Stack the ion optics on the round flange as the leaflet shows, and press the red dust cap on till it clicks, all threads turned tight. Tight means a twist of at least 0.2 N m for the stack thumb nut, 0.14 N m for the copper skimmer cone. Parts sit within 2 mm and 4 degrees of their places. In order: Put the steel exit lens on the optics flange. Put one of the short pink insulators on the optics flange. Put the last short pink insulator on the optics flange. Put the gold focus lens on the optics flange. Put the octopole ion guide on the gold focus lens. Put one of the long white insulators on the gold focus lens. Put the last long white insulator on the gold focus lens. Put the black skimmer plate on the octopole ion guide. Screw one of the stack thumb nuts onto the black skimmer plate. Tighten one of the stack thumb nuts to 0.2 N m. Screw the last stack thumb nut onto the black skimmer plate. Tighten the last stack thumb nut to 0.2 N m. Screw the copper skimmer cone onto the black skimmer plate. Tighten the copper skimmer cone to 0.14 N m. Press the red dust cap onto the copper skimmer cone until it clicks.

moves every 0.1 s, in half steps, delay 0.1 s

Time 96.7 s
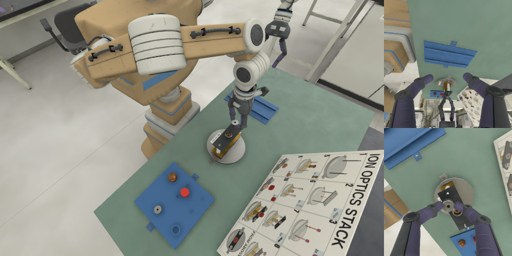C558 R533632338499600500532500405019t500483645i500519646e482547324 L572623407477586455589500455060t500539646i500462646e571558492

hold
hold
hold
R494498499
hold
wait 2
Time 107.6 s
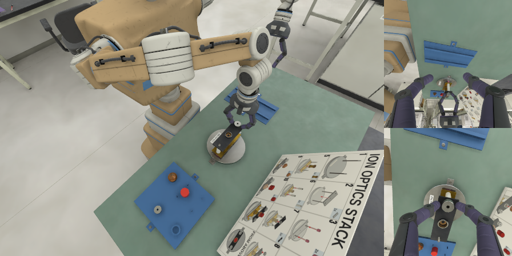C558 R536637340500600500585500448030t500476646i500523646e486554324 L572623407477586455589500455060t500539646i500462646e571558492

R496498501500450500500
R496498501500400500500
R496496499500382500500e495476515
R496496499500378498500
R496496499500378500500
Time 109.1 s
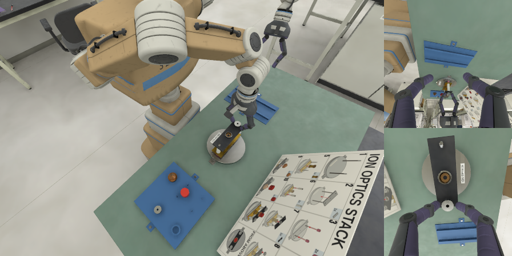C558 R536637340500600500427500568030t500476646i500523646e483545330 L572623407477586455589500455060t500539646i500462646e571558492

R496498499500378500500e503504503
R496498499500378500500e503506503
R496496501500378500500e504506501
R498496502500380500500e503504503
R498498500500378500500e503504503
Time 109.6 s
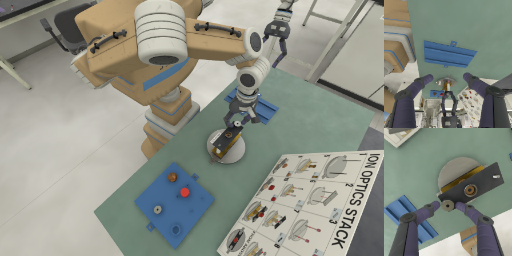C558 R536637340500600500406500465030t500476646i500523646e483545329 L572623407477586455589500455060t500539646i500462646e571558492

R496498499500378500500e502502502
R496498499500378500500e502502502
R496498499500378500500e503504503
R496498499500378500500t500505500i500496500e504504501
R498498502500380500500
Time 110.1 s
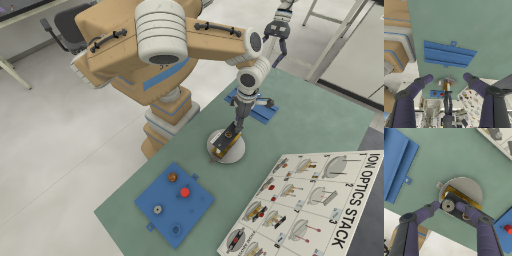C558 R536637340500600500491500400030t500476646i500523646e483545330 L572623407477586455589500455060t500539646i500462646e571558492

R498498502500394500500t500505500i500496500
R496498499500476500500i500500501
R496496499500566498500t500504498i500493498
R496498499500612498500t500509496i500485494
R496498499500624500500t500512495i500480492
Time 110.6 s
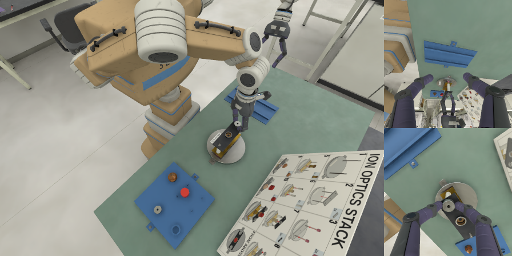C558 R536637340500600500511500401022t500482646i500520647e483544330 L572623407477586455589500455060t500539646i500462646e571558492

R496496499500622500500
R496496499500622500500t500512495
R496496499500622500500
R496496499500622500500
R496496501500620500500e507518497
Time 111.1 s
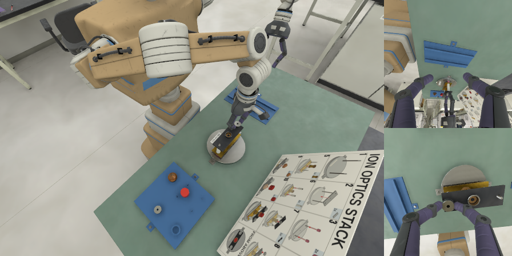C558 R536637340500600500415500447020t500482645i500518646e485551326 L572623407477586455589500455060t500539646i500462646e571558492

R496496501500622500500e505506505
R496496501498620500500e502498509
R494496501498620500500e503500507
R496496501500620500500e503502505
R496496501502622500500e503502505
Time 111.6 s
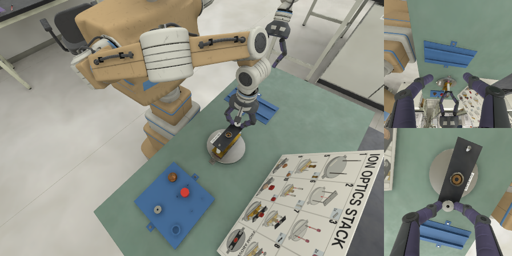C558 R536637340500600499415500553020t500481646i500518646e485552325 L572623407477586455589500455060t500539646i500462646e571558492

R496496501500622500500e503502505
R496496501500622500500e503504503
R496496501500624500500e503502505
R496496501500622500500e503502505
R496496501500620500500e501500504
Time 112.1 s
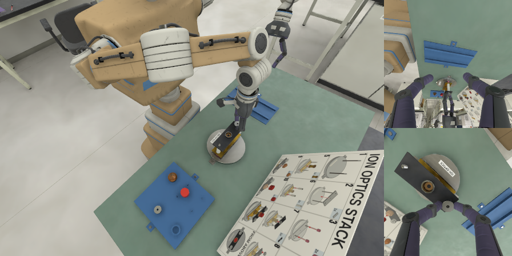C558 R536637340500600500511500599020t500481645i500518646e485552325 L572623407477586455589500455060t500539646i500462646e571558492

R496496501500622498500e502500502
R496496501500620498500e502504500
R496496501500620500500e503506503
R496496501500622500500e503502505
R496496501500622500500t500510497i500487496
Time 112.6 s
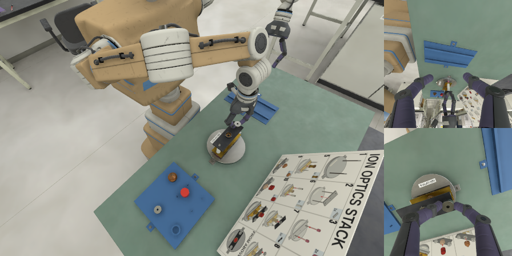C558 R536637340500600500594500533020t500482645i500518646e485552325 L572623407477586455589500455060t500539646i500462646e571558492

R496496501500622498500t500503499i500496499e504506501
R496496499500606498500t500499500i500501500
R496496499500524500500t500496500i500503500
R496498499500434500500i500502499e500488510
R496498499500388500500
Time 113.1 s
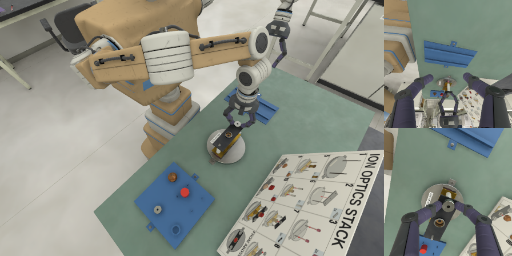C558 R536637340500600500596500471025t500479646i500521647e485553325 L572623407477586455589500455060t500539646i500462646e571558492

R496496499500380500500t500499500i500501500
R496498499500378500500t500499500i500502500
R496498499500378500500t500499500
R498496500500380500500t500499500
R496498499500380500500
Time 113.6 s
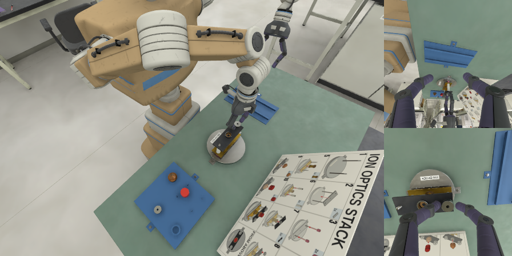C558 R536637340500600500568500574029t500477646i500523646e484548328 L572623407477586455589500455060t500539646i500462646e571558492

R496498499500382500500i500501501
R496496499502380500500e501500504
R496496499500378500500
R496498499500376500500t500499500e503504503
R496498501500378500500e504506501
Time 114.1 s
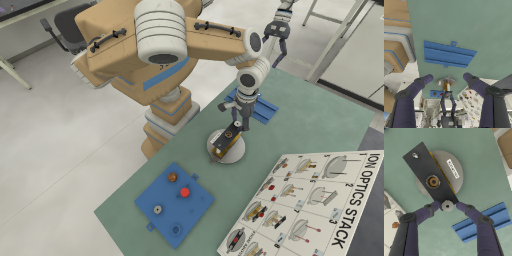C558 R536637340500600500465500593031t500477646i500524647e483545330 L572623407477586455589500455060t500539646i500462646e571558492

R498498502500378500500e504506501
R496498499500380500500e503504503
R496498499500376500500e503504503
R496498499500378500500e502504500
R498498500500380500500e503504503
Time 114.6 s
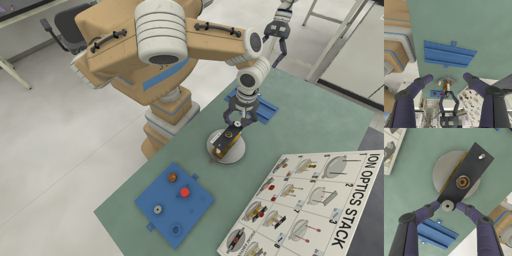C558 R536637340500600500400500508032t500476646i500524647e483545330 L572623407477586455589500455060t500539646i500462646e571558492

R498498500500378500500e503504503
R496498501500376500500e503504503
R496496501500378500500e502504500
R496496499500378500500e502504500
R498498500500378500500
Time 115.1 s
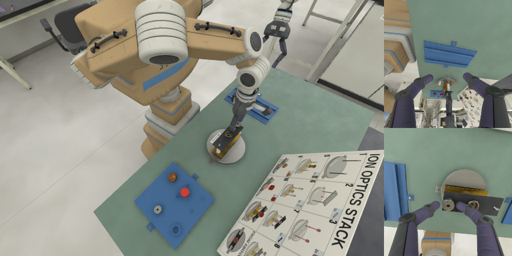C558 R536637340500600500449500414032t500476646i500524647e483545330 L572623407477586455589500455060t500539646i500462646e571558492

R496498499500376500500e501498506
R496498499500376500500
R496498499500386500500t500504501i500494500
R498496500500428500500
Rt500505500i500494500
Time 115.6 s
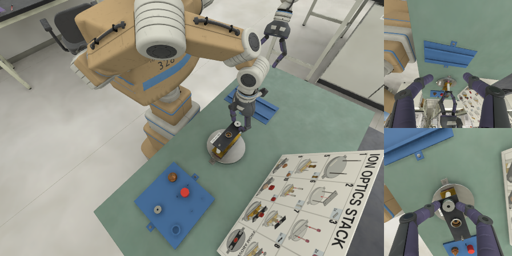C558 R536637340500600499550500413027t500478646i500522647e483543332 L572623407477586455589500455060t500539646i500462646e571558492

Rt500506500i500498500
Rt500504499i500494498
Rt500508497i500487495
Rt500512494i500480491
Ri500480492
Rt500513495i500479492
Ri500480492
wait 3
R496498501500550498500
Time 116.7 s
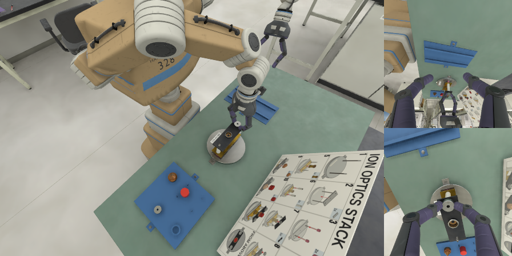C558 R536637340500600499554500416019t500482646i500518646e483542333 L572623407477586455589500455060t500539646i500462646e571558492

R496498501500598498500
R496496499502620500500
R496496499502624500500
R496498501500622500500
R496496501498622500500
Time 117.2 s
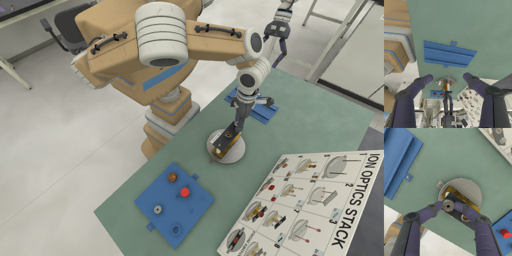C558 R536637340500600500478500403019t500482646i500518646e483546328 L572623407477586455589500455060t500539646i500462646e571558492

R496496501500620500500
R496498501500622500500
R496498501500624500500e509520496
R496496501500622500500e506510501
R496496501500622500500e503506503
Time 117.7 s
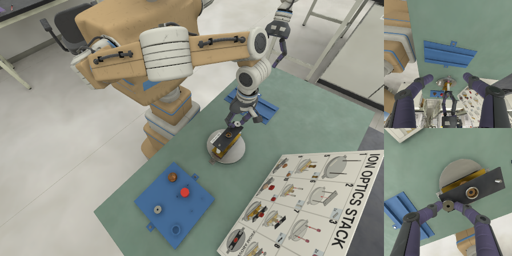C558 R536637340500600500403500477019t500482646i500518646e485552325 L572623407477586455589500455060t500539646i500462646e571558492

R496496501500622500500e503500507
R496496501500620500500e503500507
R496496501500620500500e503502505
R496496501500620500500e503504503
R496496501500620500500e503502505
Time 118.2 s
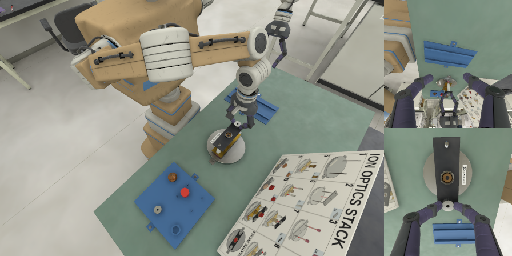C558 R536637340500600500438500579019t500482646i500517646e485552325 L572623407477586455589500455060t500539646i500462646e571558492

R496496501500622500500e503502505
R496496501500620500500e503502505
R496496501500620500500e503504503
R496496501500624498500e502502502
R496496501500624498500e502500502
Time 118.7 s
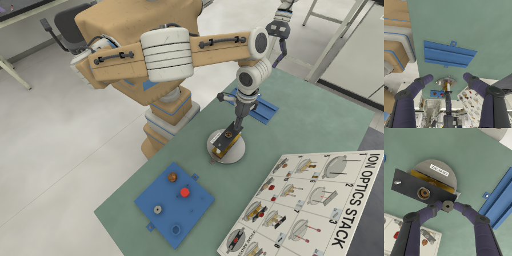C558 R536637340500600500543500590019t500482646i500517646e485552325 L572623407477586455589500455060t500539646i500462646e571558492

R496496501500622500500e503502505
R496496501500620500500e503504503
R496496501500624500500t500510496i500486495e502504502
R496496501500624498500t500504499i500495499
R496496501500604498500t500499500i500501500e505514497
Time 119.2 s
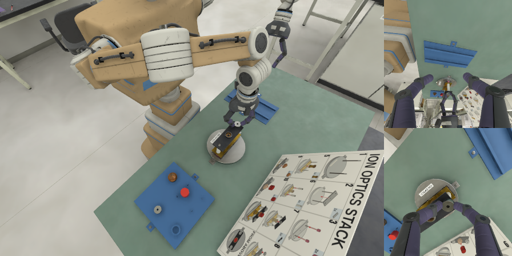C558 R536637340500600500600500500019t500482646i500518646e485552325 L572623407477586455589500455060t500539646i500462646e571558492

R496496499500522500500t500496500i500503500
R496498499500432500500t500495500i500504499
R496498499500388500500
R496498499500378500500e497478516
R498498500500376500500i500501500
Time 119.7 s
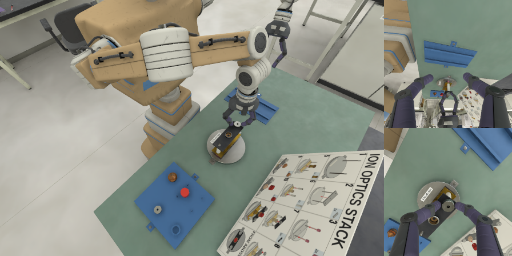C558 R536637340500600500600500502029t500477646i500522646e485552325 L572623407477586455589500455060t500539646i500462646e571558492

R496496499500378500500
R496496499500380500500
R496498499502380500500
R498498500500380500500
R498498500500378500500e502496509
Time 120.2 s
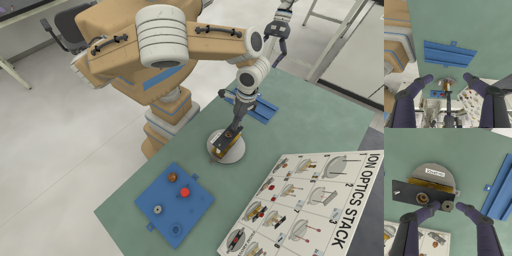C558 R536637340500600500541500591030t500476646i500523646e483546329 L572623407477586455589500455060t500539646i500462646e571558492

R496498499500378500500e503504503
R496498499500378500500e502506498
R496498499500376500500e502504500
R496496501500378500500e503504503
R496498501500378500500e503504503
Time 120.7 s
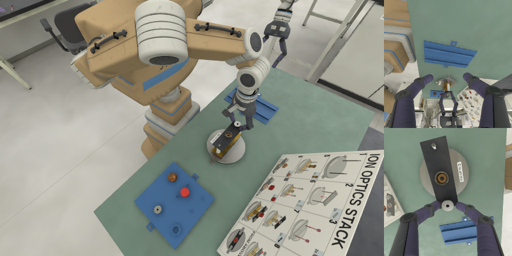C558 R536637340500600500436500576030t500476646i500523646e483545329 L572623407477586455589500455060t500539646i500462646e571558492

R496498499500378500500
R496498499500376500500e503500505
R496496499500376500500e504506501
R498496500500378500500e504506501
R498498500500380500500e503504503
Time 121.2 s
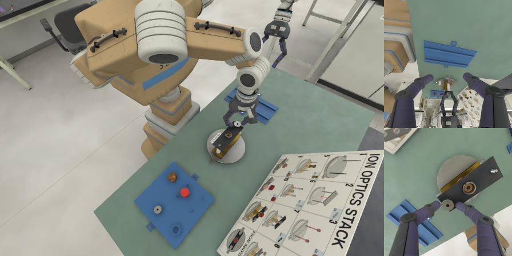C558 R536637340500600500403500474030t500476646i500523646e483545330 L572623407477586455589500455060t500539646i500462646e571558492

R496498501500378500500e502504500
R496498499500380500500e502504500
R496498499500378500500e502504500
R498498500500378500500t500505500i500496500e503502505
R498498502500380500500
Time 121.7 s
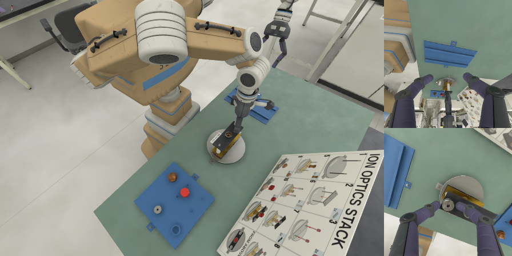C558 R536637340500600500481500402030t500476646i500523646e483545330 L572623407477586455589500455060t500539646i500462646e571558492

R496496499500396500500t500506500i500496500
R496496499500476500500t500504500i500499500
R496498499502562498500t500505498i500493498
R496498499502608498500t500509496i500486495
R496498499500616500500t500512494i500480492
